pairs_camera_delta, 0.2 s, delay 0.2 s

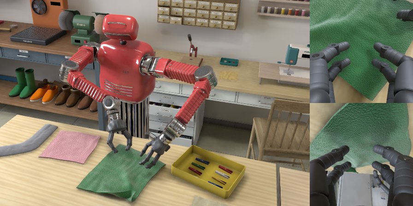R -166 228 1675, 22 97 -13, 93 -16 33, 43, tips 18 -30 147, 18 29 147, -18 29 146, -18 -29 147. L -48 272 1603, -61 69 39, 0 -49 87, 44, tips 18 30 147, 18 -30 147, -18 -30 146, -18 30 147. Camera 1074, 2 -87 -49

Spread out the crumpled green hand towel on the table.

R: position x=+0 y=+17 z=+5 rotation rx=+0.1 ry=-0.9 rz=-0.5 grip=+1 thumb thumb_x=+0 thumb_y=+0 thumb_z=+0 index index_x=+0 index_y=+0 index_z=+0 middle middle_x=+0 middle_y=+0 middle_z=+0 ring ring_x=+0 ring_y=+0 ring_z=+0 | L: position x=-3 y=+16 z=+7 rotation rx=+0.0 ry=+1.3 rz=+0.7 grip=-1 thumb thumb_x=+0 thumb_y=+0 thumb_z=+0 index index_x=+0 index_y=+0 index_z=+0 middle middle_x=+0 middle_y=+0 middle_z=+0 ring ring_x=+0 ring_y=+0 ring_z=+0
